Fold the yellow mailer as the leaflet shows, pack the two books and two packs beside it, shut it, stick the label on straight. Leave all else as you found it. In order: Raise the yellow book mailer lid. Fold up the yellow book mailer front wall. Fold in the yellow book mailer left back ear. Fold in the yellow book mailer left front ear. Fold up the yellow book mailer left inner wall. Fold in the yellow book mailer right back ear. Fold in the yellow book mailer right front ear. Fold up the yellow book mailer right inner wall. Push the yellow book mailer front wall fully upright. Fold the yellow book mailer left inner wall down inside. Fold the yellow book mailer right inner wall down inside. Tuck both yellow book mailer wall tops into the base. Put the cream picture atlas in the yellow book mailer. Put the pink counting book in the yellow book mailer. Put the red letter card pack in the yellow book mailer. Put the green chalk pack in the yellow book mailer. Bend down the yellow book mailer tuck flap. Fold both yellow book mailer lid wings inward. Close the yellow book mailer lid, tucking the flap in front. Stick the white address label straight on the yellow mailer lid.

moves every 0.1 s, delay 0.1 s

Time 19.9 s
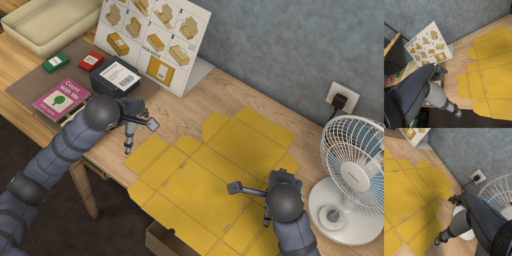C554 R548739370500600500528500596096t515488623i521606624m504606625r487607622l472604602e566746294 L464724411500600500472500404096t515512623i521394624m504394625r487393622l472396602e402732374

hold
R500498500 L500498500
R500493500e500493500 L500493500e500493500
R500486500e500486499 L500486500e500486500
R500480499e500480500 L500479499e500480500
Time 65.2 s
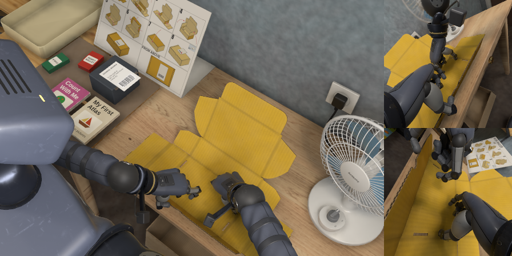C554 R524775389515598509450500587048t513505623i515592624m506544575r490540566l479539560e551706292 L492764383512599506405513470031t516485607i515419610m506457575r490460566l478461560e392729411

Ri503500501 L510500525500489500500t496499501
L510502524500489500500t497500501e509500500
L511504523500488501500
Ri503500500 L511507522500488501500
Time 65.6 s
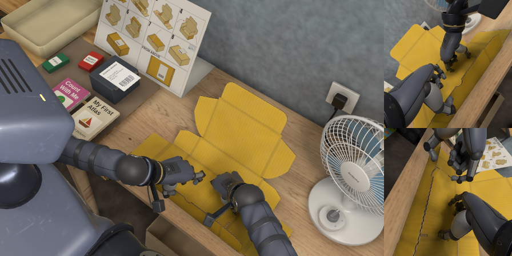C554 R523775389515598509450500586048t512504624i515591624m506544575r490540566l479539560e551706292 L495764392511599509412513455032t514485608i515419610m506457575r490460566l478461560e395730410

L511511521501489500500t499500500
Ri502500500 L511514519501490500500
Rt499502500i502499501 L511510516500493500500t500500501
L509495513500497500500
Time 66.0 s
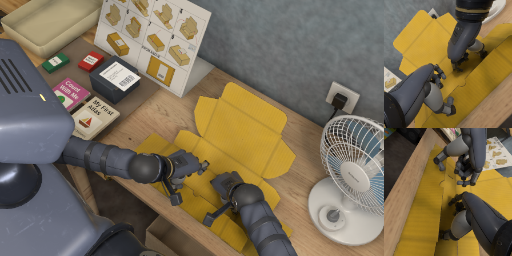C554 R523775389515598509450500587048t512504624i515591624m506544575r490540566l479539560e551706292 L499767400508599511421513441033t514486608i515419610m506457575r490460566l478461560e400731408

L509480511t500499501
L509474511500500500500e511492511
Ri503498501 L508476508t501500500
L505487505
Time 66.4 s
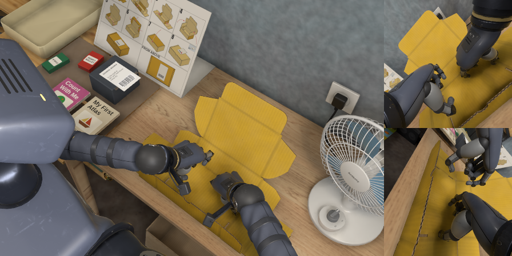C554 R523775389515598509450500586048t512504623i515590624m506544575r490540566l479539560e551706292 L503761405508599511422513438033t514486610i515419610m506457575r490460566l478461560e404730410

hold
Rt500503501i502498501
hold
hold
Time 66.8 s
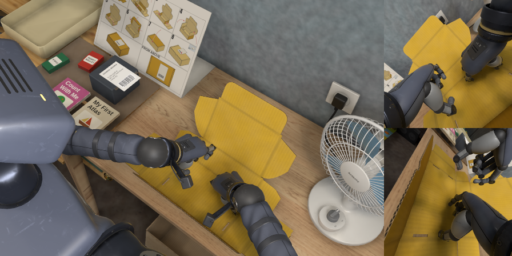C554 R523775389515598509450499586048t512503623i515590624m506544575r490540566l479539560e551706292 L503757405508599511422513438033t515486610i515419610m506457575r490460566l478461560e405729411

Rt500504500i502498500
L503502502
Ri502497500 L503503502
hold
hold
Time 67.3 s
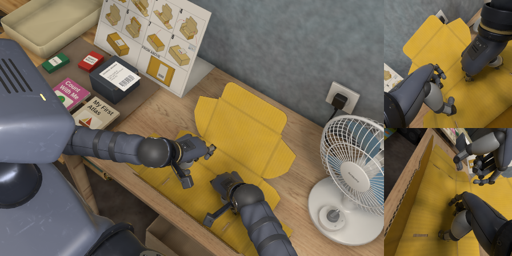C554 R523775389515598509450500586048t512504623i515591624m506544575r490540566l479539560e551706292 L504757406508599511422513438033t515486610i515419610m506457575r490460566l478461560e405729411

L502501501
Rt500504500i502496501
Rt500505501 L498501512498502501500t500505507i500492512
Ri502495502 L489502532495505504500t500509513i500491514
L483504546493507506500t500507511
Ri503494501 L481504549492508506500
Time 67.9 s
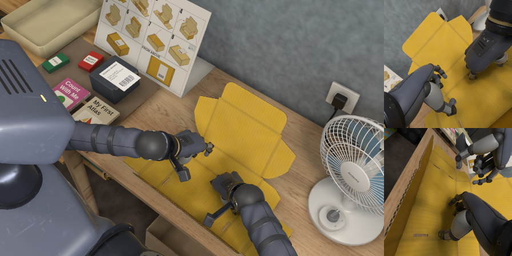C554 R523775389515598509450500586048t512504624i515591624m506544575r490540566l479539560e551706292 L501758411506600508420509441043t516492617i515411622m506457575r490460566l478461560e402726415

L481503549492509506500e477475527
L482502549492508506500t500501501e481474525
L484505548493507505500e486477520
Rt501506500 L485511545493508505500
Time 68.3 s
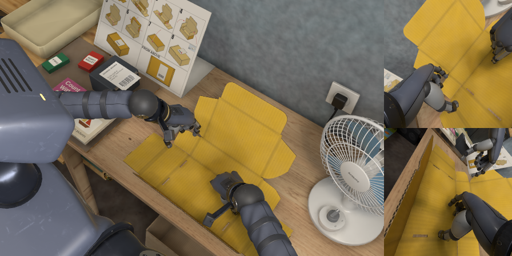C554 R523775390515598509449500586049t512503624i515590624m506544575r490540566l479539560e551706292 L492758432497600496413495451046t515495623i515410624m506457575r490460566l478461560e392716426

L490519532495506504500
Rt501507500 L497528511
L498525492
L496509482501500499500
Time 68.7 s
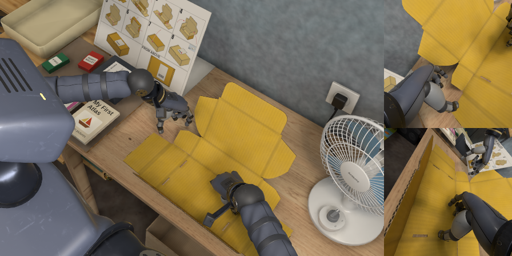C554 R523775390515598509449499586049t512503623i515590624m506544575r490540566l479539560e551706292 L487766445491599489410488459047t515496624i515410624m506457575r490460566l478461560e390712429

Rt500507500i502494501 L495495478502500498500
L495487478503500497500i500501500
Rt500508500 L499485477504500497500
Rt501508500 L505486476504500497500
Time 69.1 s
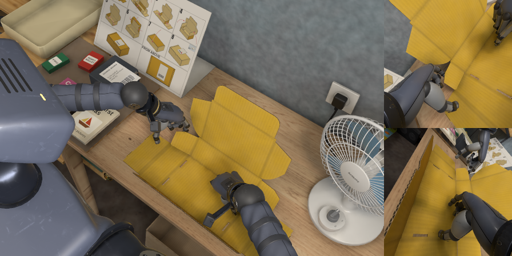C554 R523775389515598509449500586048t512504623i515590624m506544575r490540566l479539560e551706292 L484765436494600493409492458047t515496624i514410624m506457575r490460566l478461560e385714427

Ri503493500 L511489476504500497500
Rt501509500 L516495476503500497500i501501500
L520501478502501498500i501501500
Ri502492501 L522506481
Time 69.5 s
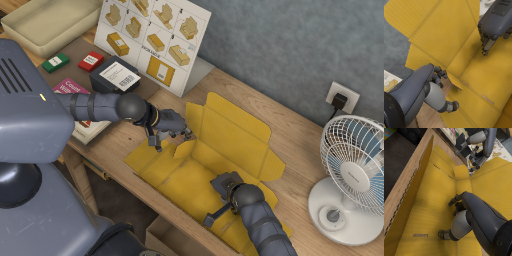C554 R523775389515598509449500586048t512504623i515591624m506544575r490540566l479539560e551706292 L488760425500600499410499457047t515496624i514411624m506457575r490460566l478461560e386717424

Rt501510500i502491501 L523510485
L523514491i501499500
Rt501510500i502490501 L522515496
Rt501511500 L520514499
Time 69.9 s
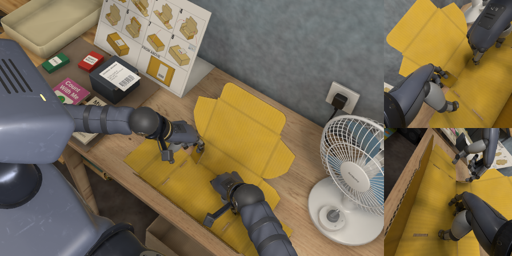C554 R523775389515598509449500586048t512504623i515591624m506544575r490540566l479539560e551706292 L497764418500600500409500458046t516496624i515412624m506457575r490460566l478461560e395722420

L518508496i500498500
Ri503489501 L517498489
Rt502511500 L513484492e514497502
L507471506e509489512
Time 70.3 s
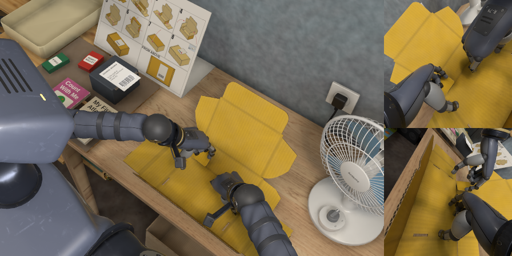C554 R523775389515598509449500586048t512504623i515591624m506544575r490540566l479539560e551706292 L504766415500600500409500458047t516496624i515411624m506457575r490460566l478461560e403724418

Ri502488501 L503472514
L502486509
Ri502487502
Rt501512500
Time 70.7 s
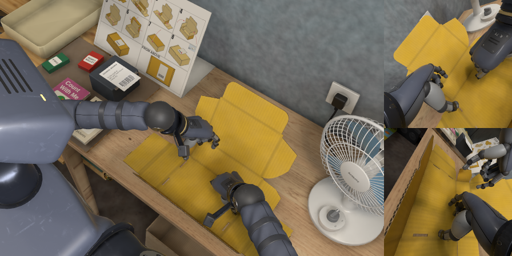C554 R523775389515598509449500586048t512504623i515591624m506544575r490540566l479539560e551706292 L506756417500600500409500458047t516496624i515410624m506457575r490460566l478461560e405720422

hold
hold
Ri503488500
L489502500
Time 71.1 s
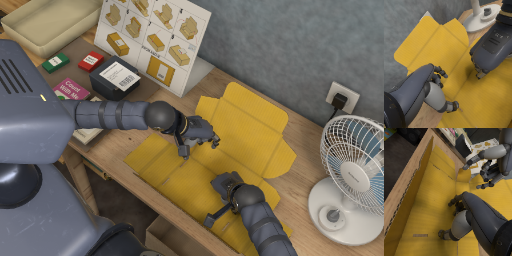C554 R523775389514598510449499586047t512504623i515590625m506544575r490540566l479539560e551706292 L506755417500600500409500458047t516496624i515410624m506457575r490460566l478461560e405720422

L468502495
Ri502488500 L453502493
L448501492
Ri502487500 L449501491
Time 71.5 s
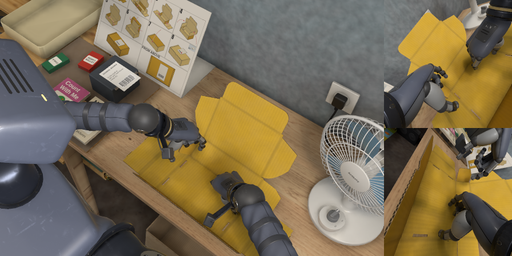C554 R523775389515598510449499586047t512504623i515590624m506544575r490540566l479539560e551706292 L493756415501600500409501458047t516496624i515410624m506457575r490460566l478461560e393721422

L450502491
L455509489
Ri503487500 L464522485e462492490
L483527488e481499490
